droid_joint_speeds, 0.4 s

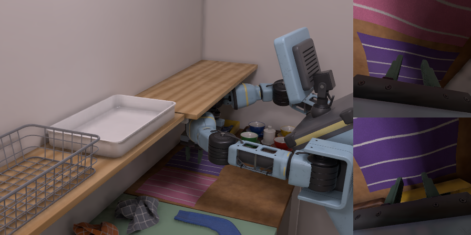R joints 137 25 -113 61 -67 73 -65, 679 -203 48, 8 13 -99, 99 10 9, 42. L joints 125 4 -88 55 -89 82 -34, 653 -6 47, 9 -15 -98, 99 10 8, 42. Torso joints 298. Base. Camera -142 1552 842, 47 -82 -33, -87 -49 0

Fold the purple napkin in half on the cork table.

[-0.07, -0.13, 0.03, -0.30, 0.11, 0.22, -0.14, 0.62, -0.02, -0.15, 0.04, -0.36, 0.13, 0.16, -0.20, 0.62, 0.000, 0.000, 0.000, 0.000]
